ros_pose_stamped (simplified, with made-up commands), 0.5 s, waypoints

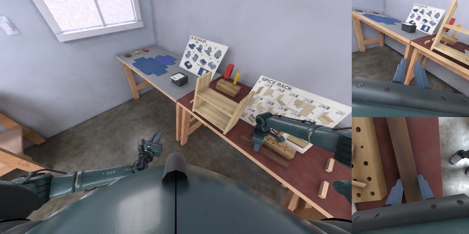R 432 -481 794, -21 -22 -95, -74 68 0, 34. L 464 102 878, 95 -24 -19, -25 -97 0, 20. Base. Head 0 49. Camera 107 0 1431, 66 0 -75, 0 -100 0
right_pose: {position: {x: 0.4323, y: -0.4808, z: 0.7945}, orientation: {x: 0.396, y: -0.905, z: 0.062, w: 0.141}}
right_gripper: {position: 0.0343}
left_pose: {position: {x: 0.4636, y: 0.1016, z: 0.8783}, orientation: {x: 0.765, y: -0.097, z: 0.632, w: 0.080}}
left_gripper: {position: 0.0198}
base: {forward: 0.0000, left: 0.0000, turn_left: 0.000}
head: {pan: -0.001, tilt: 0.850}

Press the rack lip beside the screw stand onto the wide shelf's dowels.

right_pose: {position: {x: 0.4278, y: -0.4716, z: 0.8216}, orientation: {x: 0.429, y: -0.888, z: 0.077, w: 0.149}}
right_gripper: {position: 0.0000}
base: {forward: -0.0001, left: 0.0000, turn_left: 0.000}
head: {pan: -0.001, tilt: 0.849}
